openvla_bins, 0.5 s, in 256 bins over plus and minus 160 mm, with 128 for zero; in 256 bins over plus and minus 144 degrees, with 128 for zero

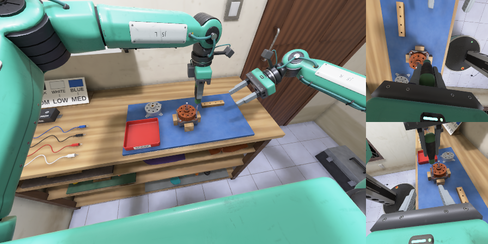R 209 -99 534, -80 48 35, -18 -76 63, 60. L 61 -114 525, 1 64 76, 8 76 -64, 29. Base. Head -10 50. Camera 549, 0 -64 -77

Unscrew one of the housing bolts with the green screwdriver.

128 128 128 128 128 128 140 128 127 128 128 92 84 0 128 128 128 128 128
